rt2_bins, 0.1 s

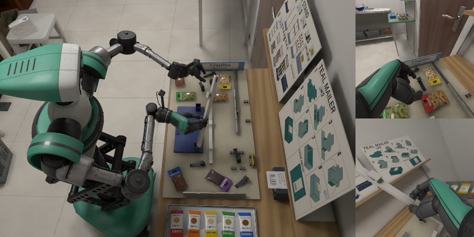R 560 43 1033, 91 30 -30, 38 -88 27, 11, tips 15 34 124, 24 59 125, 6 59 125, -10 43 56, -22 42 51. L 557 371 943, 58 0 -81, -1 -100 0, 22, tips 15 -21 124, 15 -73 126, 6 -43 74, -10 -40 66, -21 -39 60. Base. Camera 575 -680 2079, -10 57 -82, 100 6 -7

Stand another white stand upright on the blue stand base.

0 124 126 129 137 121 118 255 128 128 128 128 128 128 128 128 128 128 128 128 128 128 128 128 128 128 128 128 128 197 128 128 128 128 128 128 128 128 128 128 128 128 128 128 128 128 128 128
